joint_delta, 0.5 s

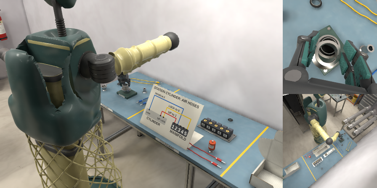R joints 94 21 51 115 27 53 103, 694 63 124, 59 26 -77, 41 -91 0, 54. Torso joints 825. Base. Camera -861 -970 1099, 75 43 -50, 48 -88 -3

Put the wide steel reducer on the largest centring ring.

R501502499500500498499489 B500500500
